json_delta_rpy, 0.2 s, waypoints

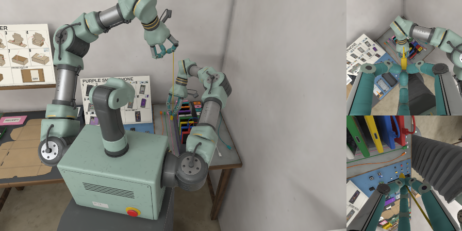R 510 -79 251, -48 15 -87, -80 32 50, 0, tips 0 -5 149, 6 4 149, -9 5 149. L 453 -54 604, 45 -22 -87, 1 -97 25, 7, tips 0 14 134, 13 -8 133, -5 -4 129. Base. Camera -364 -230 1002, 74 13 -66, 18 -98 2

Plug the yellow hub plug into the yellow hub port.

{"right": {"thumb": {"thumb_x": 0.0, "thumb_y": 9.9, "thumb_z": -5.0}, "index": {"index_x": -11.5, "index_y": -6.5, "index_z": -7.1}, "middle": {"middle_x": 11.5, "middle_y": -5.5, "middle_z": -6.6}}, "left": {"position": {"x": 0.0, "y": 0.1, "z": 0.1}, "rotation": {"roll": 0.1, "pitch": 0.0, "yaw": 0.0}, "grip": 0.00, "thumb": {"thumb_x": 0.0, "thumb_y": -6.1, "thumb_z": -4.1}, "index": {"index_x": -5.5, "index_y": 8.6, "index_z": -5.4}, "middle": {"middle_x": -0.3, "middle_y": -0.1, "middle_z": 0.5}}}
